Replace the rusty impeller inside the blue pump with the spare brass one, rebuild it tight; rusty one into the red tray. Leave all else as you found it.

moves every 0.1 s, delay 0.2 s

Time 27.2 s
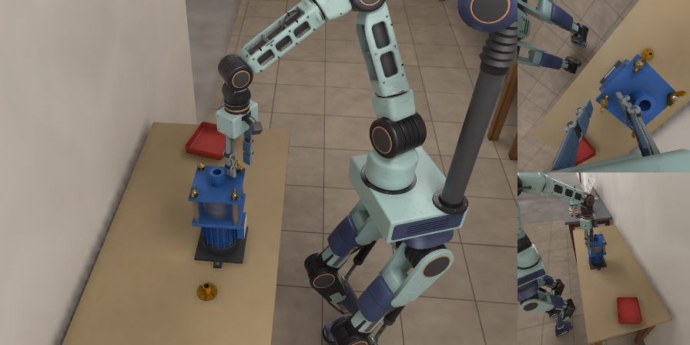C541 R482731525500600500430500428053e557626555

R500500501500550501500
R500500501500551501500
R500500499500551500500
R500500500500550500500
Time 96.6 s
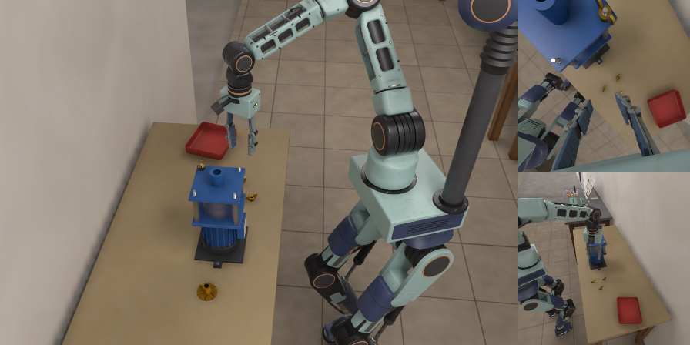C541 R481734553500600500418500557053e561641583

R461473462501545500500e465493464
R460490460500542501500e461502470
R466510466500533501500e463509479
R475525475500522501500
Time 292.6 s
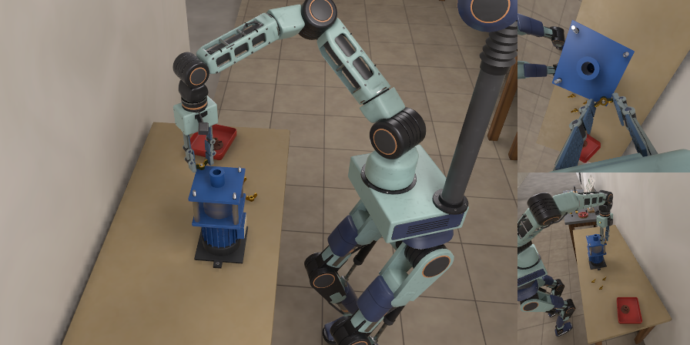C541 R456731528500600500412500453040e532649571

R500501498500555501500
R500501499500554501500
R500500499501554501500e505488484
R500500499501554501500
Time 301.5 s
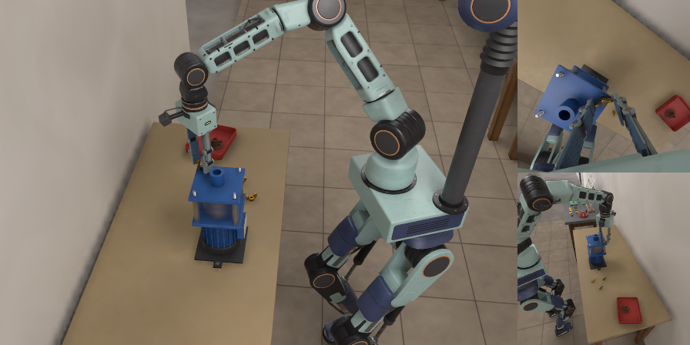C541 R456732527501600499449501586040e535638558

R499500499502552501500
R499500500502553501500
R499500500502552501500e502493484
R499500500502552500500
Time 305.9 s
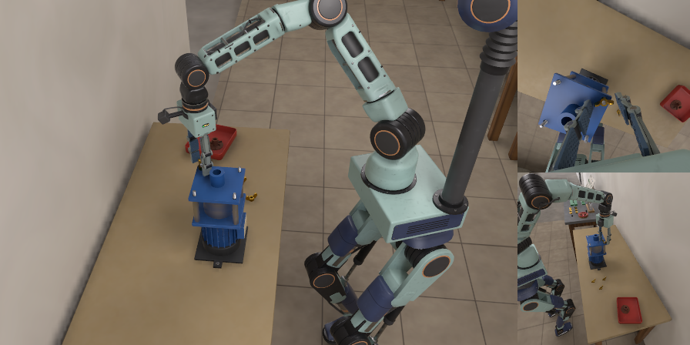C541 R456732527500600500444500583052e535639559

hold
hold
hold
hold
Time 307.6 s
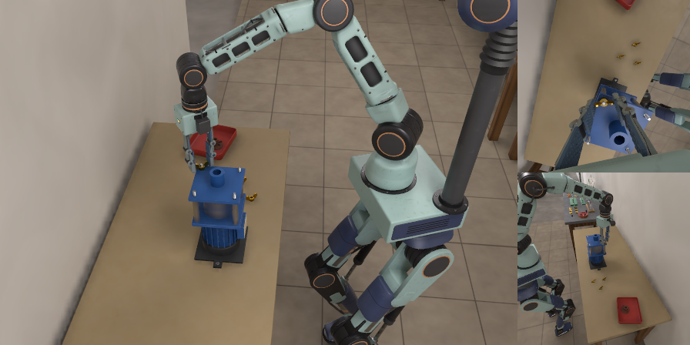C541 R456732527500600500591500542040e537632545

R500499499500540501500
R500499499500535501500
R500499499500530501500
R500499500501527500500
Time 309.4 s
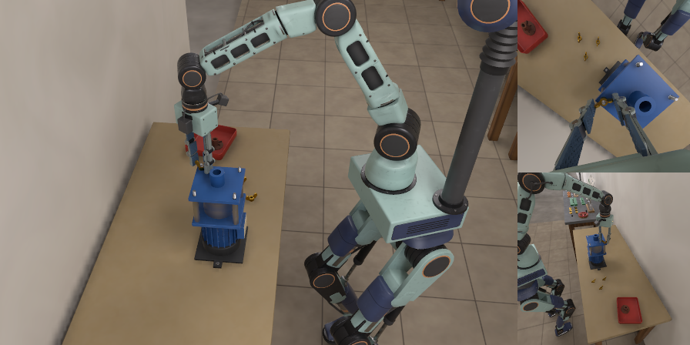C541 R456732527500600500579500438040e538631538

R500499500500501500500
R500500500
hold
hold
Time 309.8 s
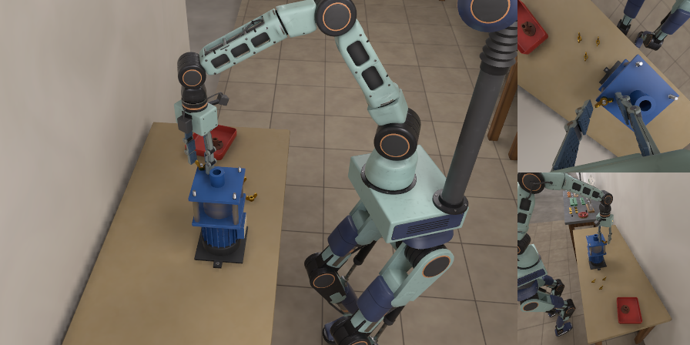C541 R456732527500600500578500437053e538630538

hold
R500494500
R501486500
R503474503500499500500
R507467507500497500500
R517469516500492500500
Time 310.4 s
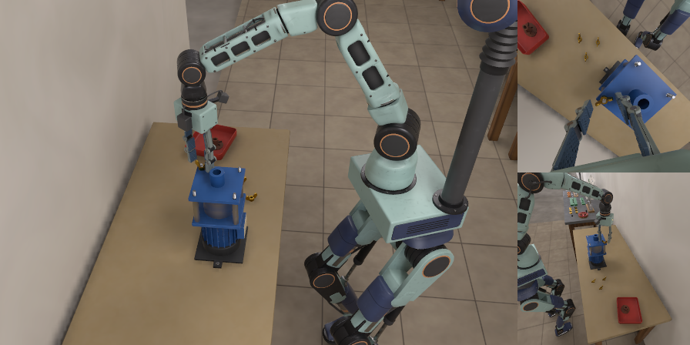C541 R456729527500600500578500437053e539630538

R526478526500487500500
R534494535500482499500
R539511538500479499500
R538526538500477499500
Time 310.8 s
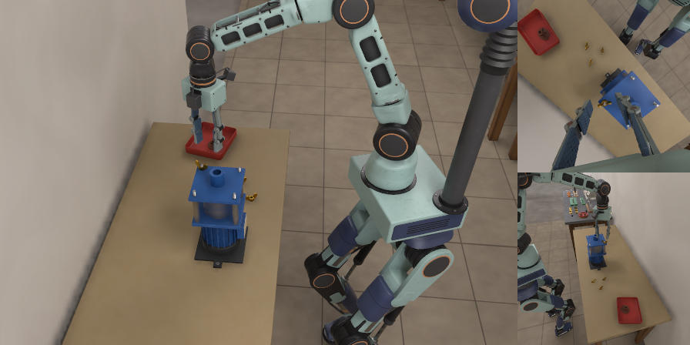C541 R463717534499600500585501447053e549625538

R533536533500477499500e514497509
R528546528500477499500
R523552523500477500500
R518556517500477500500
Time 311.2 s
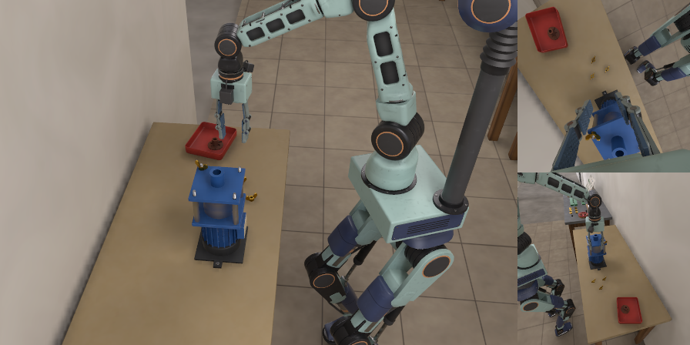C541 R479726550500600500597500478053e559621540

R513557513500477500500
R508559509500477500500
R505559505501478500500e470521528
R502556502501481500500
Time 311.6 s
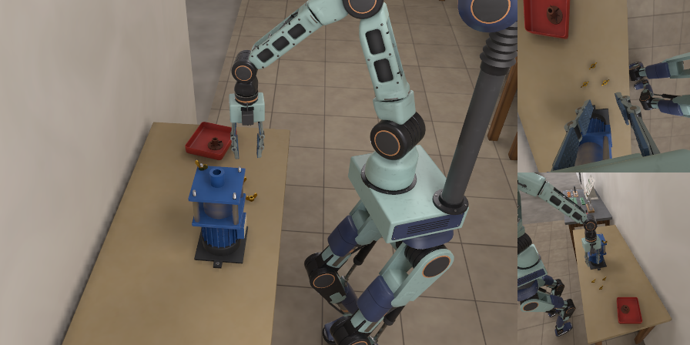C541 R487751558500600499599500513053e554625548

R500550500500485500500
R500541499500490500500
R500531500
R500520500501499501500
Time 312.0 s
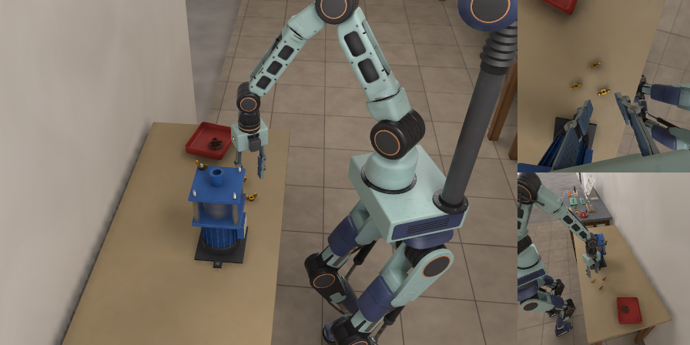C541 R488775560501600500591500541053e541635558

R500512500
R500506500
R500502501500500500500
hold
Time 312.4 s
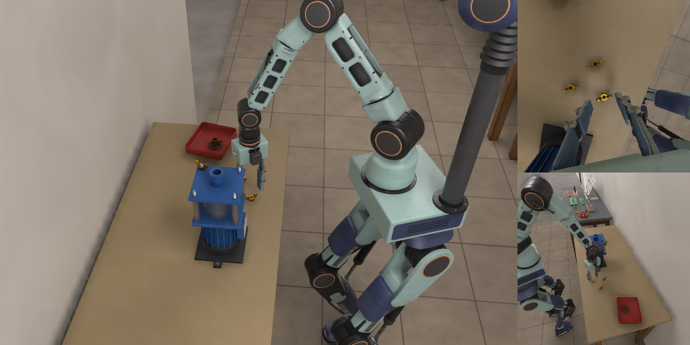C541 R488786560500600500590500544053e533640560

hold
R500503499
R501508499
R501512500
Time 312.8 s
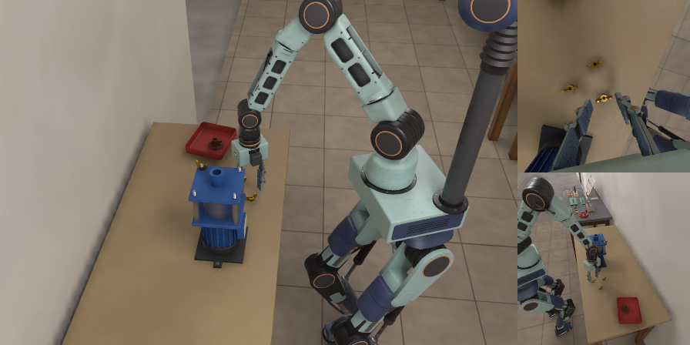C541 R488787560500600500590500544053e533641560

R500514500
R499512500
R500508500
hold
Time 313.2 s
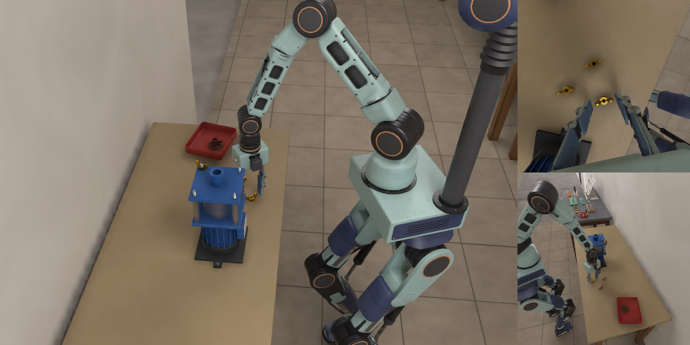C541 R488792560500600500590500544053e530643560

hold
hold
R500500500500500500476
hold
hold
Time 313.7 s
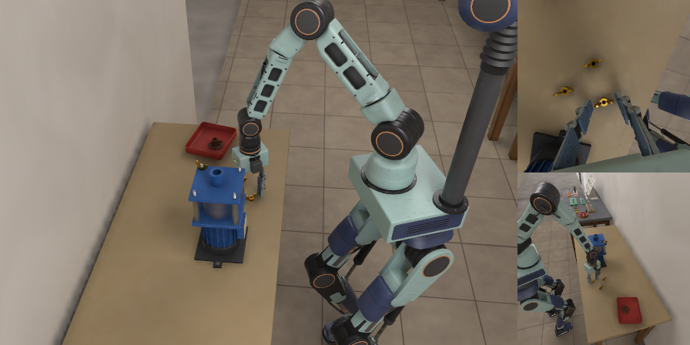C541 R488793559500600500590500544053e529644560

hold
hold
hold
hold
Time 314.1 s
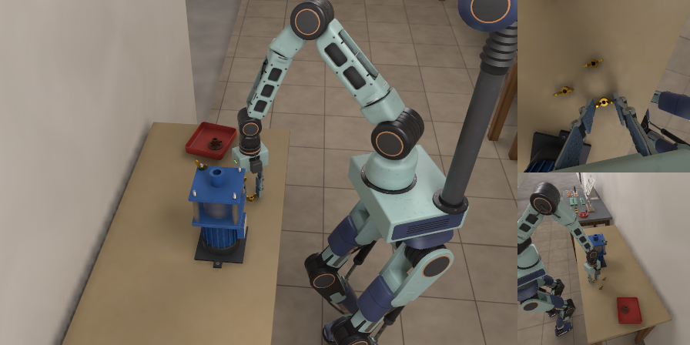C541 R488793559500600500590500544040e529645560

hold
R500494500
R500486500500499500500
R500474500500496500500
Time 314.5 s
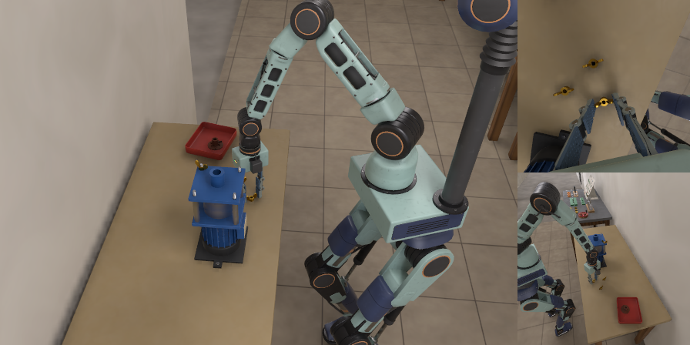C541 R488793559500600500590500544040e529645560

R500462500500490500500e529480502
R500450500499478499500
R500442500499466499500
R500439500499459499500
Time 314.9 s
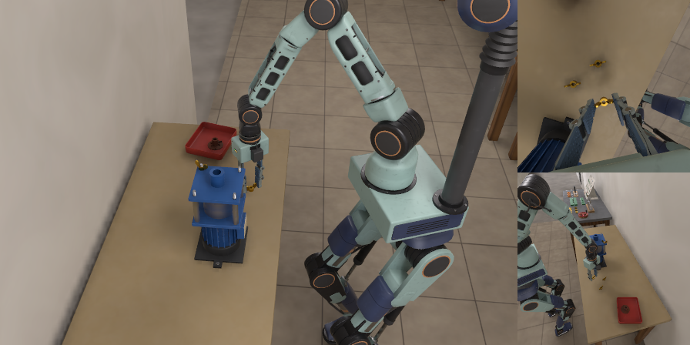C541 R488780560500600501584500555040e537638560

R500439499499455499500
R499439498499454499500e536483491
R499440494499455499500e532485488
R497442485499455499500e526487483
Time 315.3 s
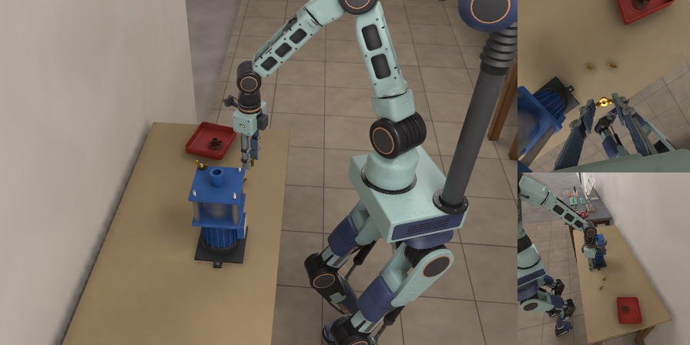C541 R488753559500600500536500593040e555628558

R495446474500454500500e519489480
R494454462500454500500e513492482
R493463454499455499500e506496487
R491470448499455499500e499499493
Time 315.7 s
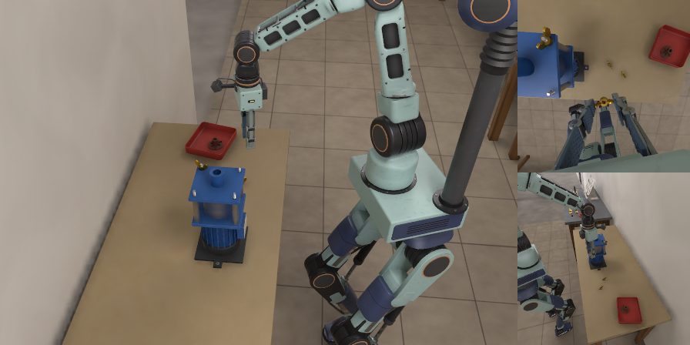C541 R487726549499600501461499592040e568621548

R491476443499454499500
R491484442499456499500
R490490441499456500500
R491496445499463500500
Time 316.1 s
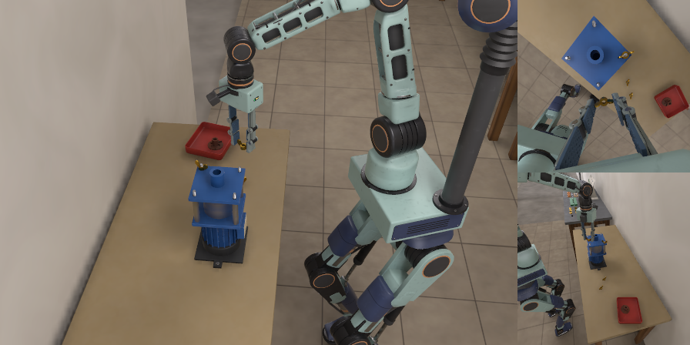C541 R484716528500600501416500555040e567620546

R493502452499472500500
R494508462499482500500
R495511472499490500500
R497511484499496501500
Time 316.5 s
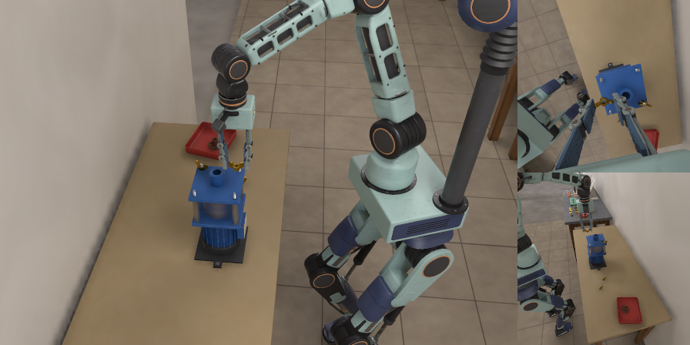C541 R481716504501600501400501505040e553625549

R499509493
R500505498
hold
hold
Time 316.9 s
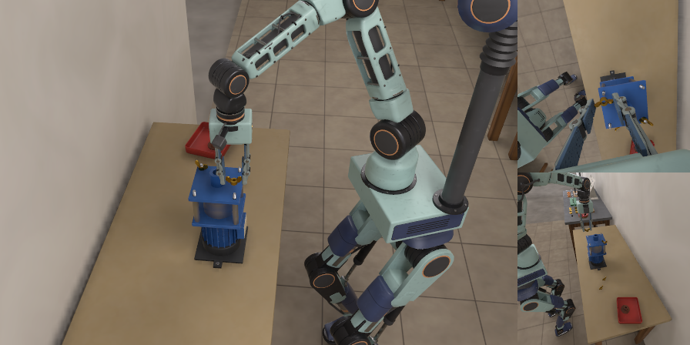C541 R480719499500600500400500501040e549627548

hold
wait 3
R500507499
R500514498e492505504
R500518498
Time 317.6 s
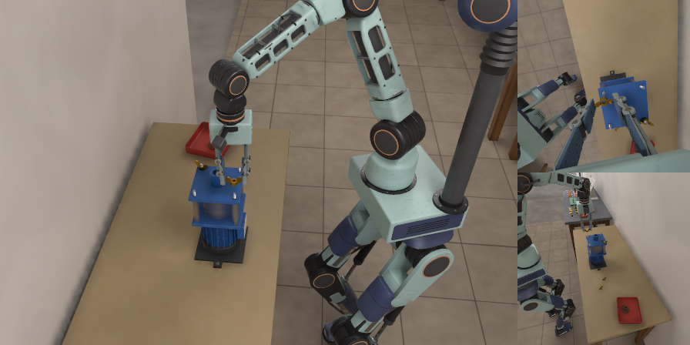C541 R480720499500600500400500501040e549627548

R500517499
R501514500
R500510500500500500500
R500505500
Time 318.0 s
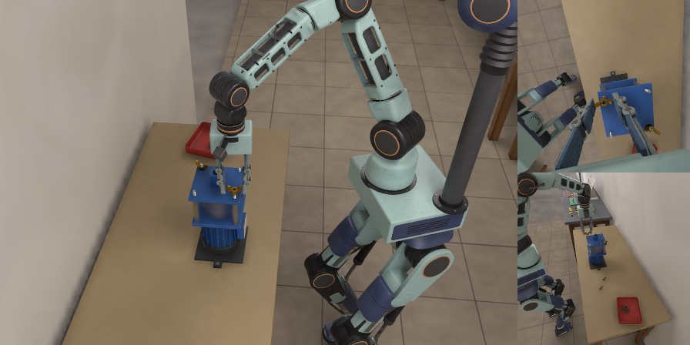C541 R480727498500600500400500501040e546629550

hold
R500500500
hold
hold
R500503500
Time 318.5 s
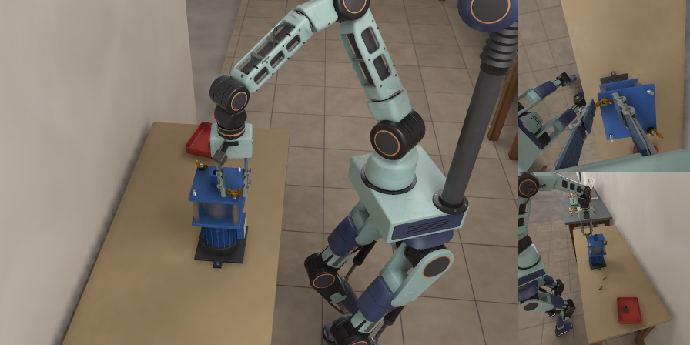C541 R480729498500600500400500501040e545629550

R500505500
R500506500
R500505500500503500500
R500504500500516500500
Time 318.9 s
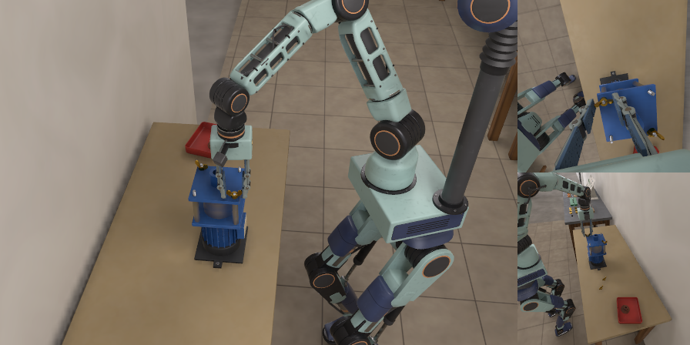C541 R480731498500600500400500501040e544630550

R500504500500532500500
R500504500500544500500
R500504500500550501500e506493484
R500504500500552501500e505494486
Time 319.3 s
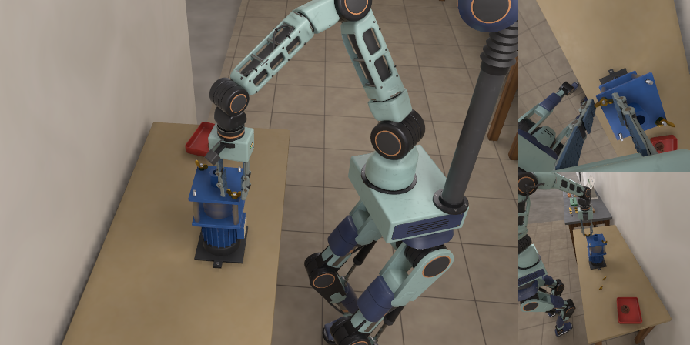C541 R480731498500600500409500541040e546627545

R500504500500553500500
R500504500501554500500
R500504500501552500500
R500504500500552501500
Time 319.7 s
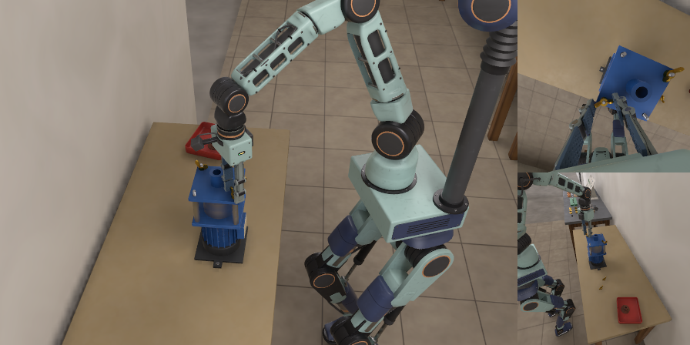C541 R480731499500600500456501590040e548625540

R500503500501554501500
R500503500501554500500
R500503500500553500500e501500493
R500503500500554500500
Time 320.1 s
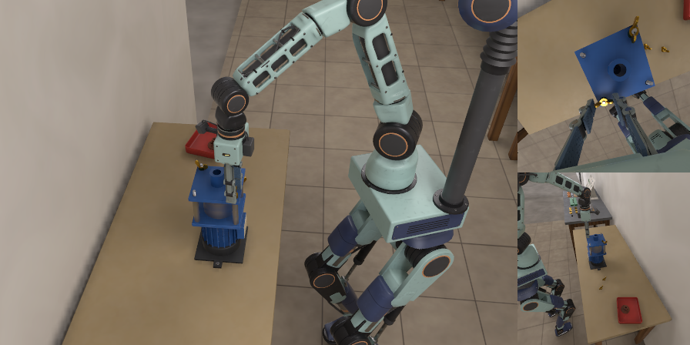C541 R480731499500600500532500595040e551623534

R500503500500553500500
R500503499500554500500
R500502499500553500500
R500502499500553500500
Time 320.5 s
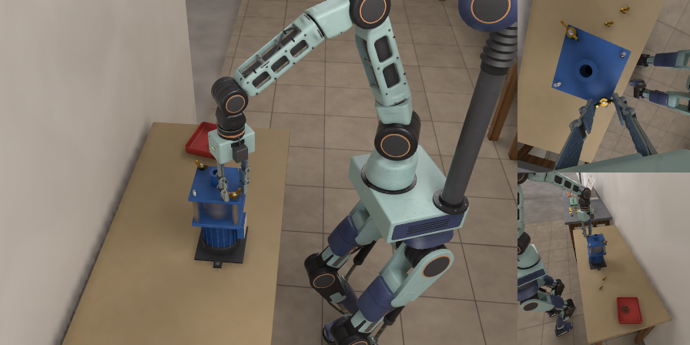C541 R480731499500600500590500544040e552623531

R500501499500553500500
R500501499500553500500
R500500499501552500500e501499497
R500500499501545500500
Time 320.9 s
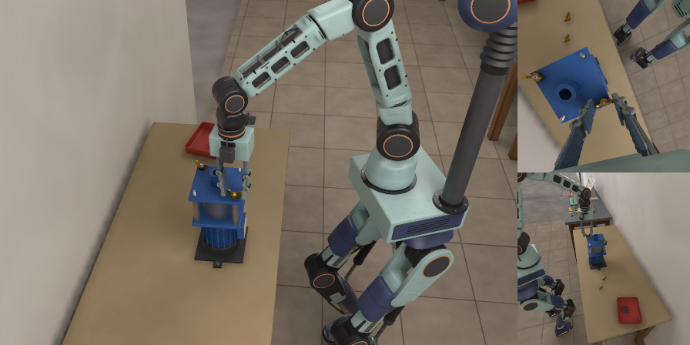C541 R480731499500600500594500467040e554622527

R499500499500535500513
R499500499500520501500
hold
hold
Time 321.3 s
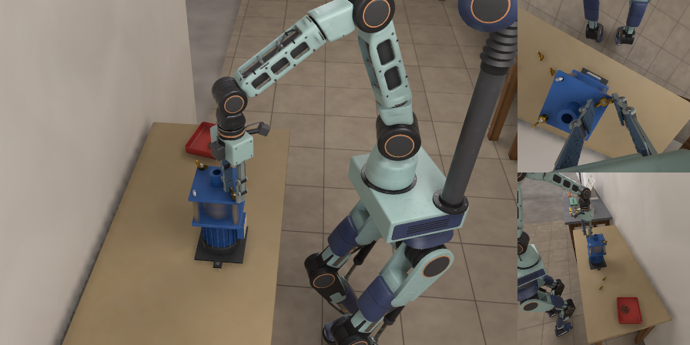C541 R480731499500600500559499419043e554622526

R500499501500497500500
R500500500500483500500
R500500500500467500500
R500500500500454499500
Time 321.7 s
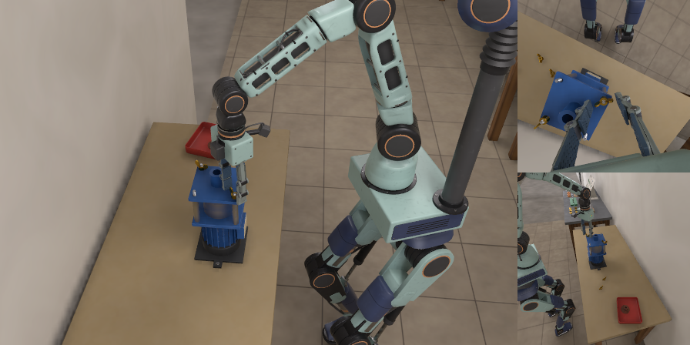C541 R480731499500600500565500424053e554622526

R500500500500448499500
R500501500500446500500e497501508
R500501500500447500500
R500500500500446500500
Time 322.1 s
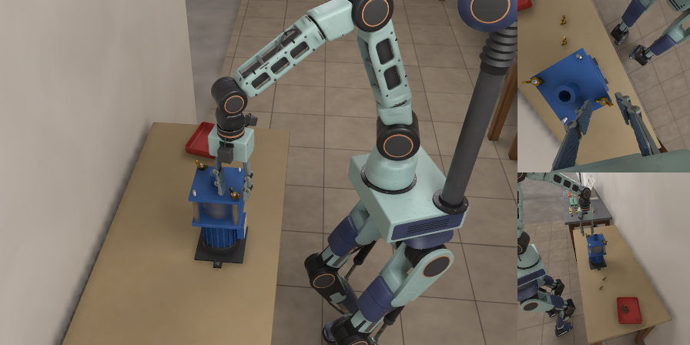C541 R480731499500600500598500479053e553622527

R500500500500445499500
R500500500500446499500
R499500500499446500500e497502510
R500500500499445500500
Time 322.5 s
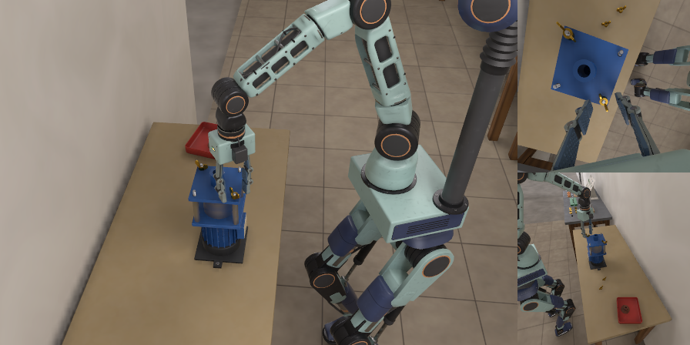C541 R480731499500600500576500565053e552623531

R501501500500445499500
R500501500500446499500e495504511
R500500500500446500500
R500500500500446500500
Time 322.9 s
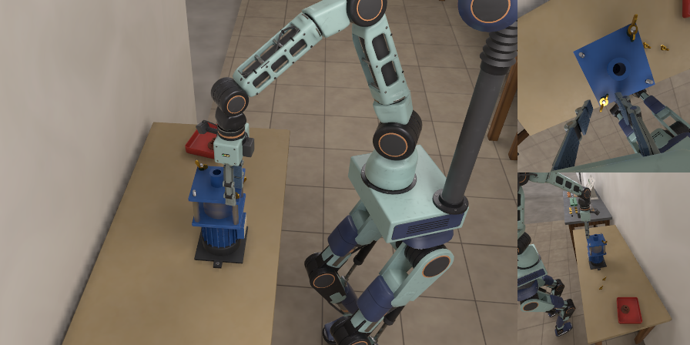C541 R480731498500600500504500600053e551624535

R500500499500446499500e493505515
R500500500500446499500
R500501501500445499500
R501501500500446500500e491507518
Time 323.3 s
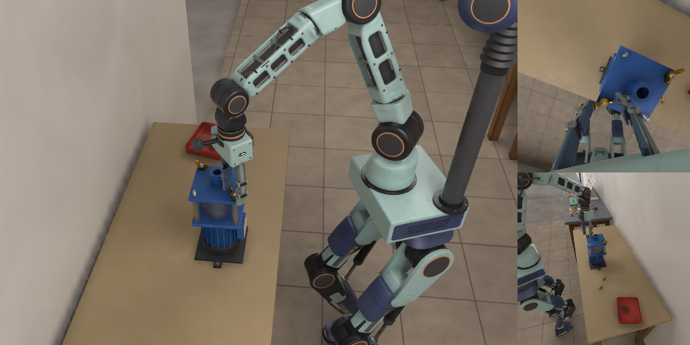C541 R480731499500600500429500571053e548626541

R500501499499446500500
R500500500499446499500
R500500500500446499500
R500500500500445500500e487515522
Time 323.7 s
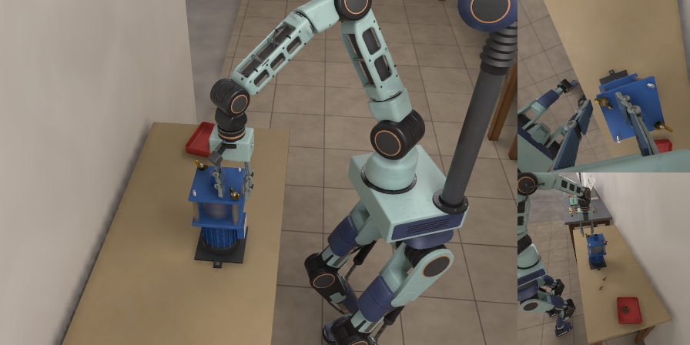C541 R480731499500600500400500508053e546628547

R500501500500446500500
R500501500500446499500
R500500499500446499500
R500500500500447499500e485522521
